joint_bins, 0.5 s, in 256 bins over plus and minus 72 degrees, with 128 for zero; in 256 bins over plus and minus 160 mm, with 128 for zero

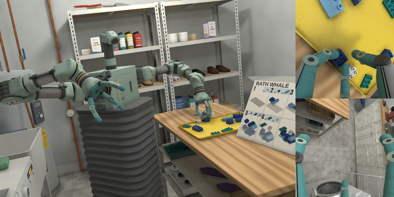R joints 72 117 -46 143 -109 66 -97, 338 -431 306, 78 1 -62, 29 -90 34, 142, tips 0 -82 147, 71 41 147, -71 41 147. L joints 98 72 -115 117 -108 56 -20, 455 307 42, 28 -33 -90, 59 -68 44, 30, tips 0 24 147, 20 -11 147, -19 -10 147. Torso joints 364. Base. Camera 943 -1197 501, -50 85 -19, 87 48 -13

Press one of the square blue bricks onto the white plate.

128 128 128 128 128 128 128 255 128 128 128 128 128 128 128 128 128 136 133 132 131 128 140 130 26 128 128 128 128 128 128 128 128 128 128 128 128 128
